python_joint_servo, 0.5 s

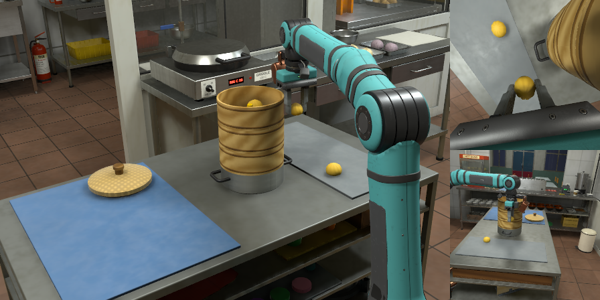R joints 24 7 82 0 91 -9, 675 -267 173, 0 0 -100, 26 97 0, 40. Base. Camera -434 774 736, 75 -52 -42, -59 -81 -4
arm.servo_j([0.412, 0.124, 1.428, 0.005, 1.586, -0.153])
arm.gripper.move(0.040)
base.move(0.000, 0.000, 0.000)

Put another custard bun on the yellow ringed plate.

arm.servo_j([0.337, 0.097, 1.242, 0.005, 1.799, -0.503])
arm.gripper.move(0.039)
